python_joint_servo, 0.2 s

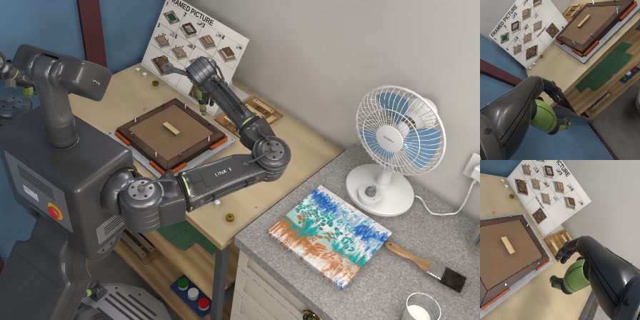R joints 93 30 -74 107 67 -85 56, 490 -37 227, 0 0 -100, 94 34 0, 33, tips 15 23 124, 23 71 125, 6 71 125, -10 40 66, -21 39 60. L joints 89 127 -91 130 102 -54 -21, 250 439 117, 0 -1 -100, -94 34 0, 41, tips 15 -19 125, 23 -74 125, 6 -75 126, -10 -40 66, -21 -39 59. Torso joints 380. Base. Camera -469 -762 1191, 61 37 -70, 59 -81 8
right.servo_j([1.624, 0.523, -1.287, 1.875, 1.166, -1.492, 0.973])
right.gripper.move(0.033)
right.move_thumb(0.015, 0.023, 0.124)
right.move_index(0.023, 0.071, 0.125)
right.move_middle(0.006, 0.071, 0.125)
right.move_ring(-0.010, 0.040, 0.066)
right.move_little(-0.021, 0.039, 0.060)
left.servo_j([1.556, 2.218, -1.582, 2.273, 1.785, -0.938, -0.367])
left.gripper.move(0.041)
left.move_thumb(0.015, -0.019, 0.125)
left.move_index(0.023, -0.074, 0.125)
left.move_middle(0.006, -0.075, 0.126)
left.move_ring(-0.010, -0.040, 0.066)
left.move_little(-0.021, -0.039, 0.059)
torso.move(0.380)
base.move(0.000, 0.000, 0.000)

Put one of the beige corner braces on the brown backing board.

right.gripper.move(0.034)
right.move_thumb(0.015, 0.022, 0.124)
right.move_index(0.023, 0.072, 0.125)
right.move_middle(0.006, 0.072, 0.125)
right.move_ring(-0.010, 0.040, 0.065)
right.move_little(-0.022, 0.039, 0.060)
left.servo_j([1.555, 2.217, -1.582, 2.273, 1.784, -0.938, -0.366])
base.move(0.001, 0.000, -0.078)
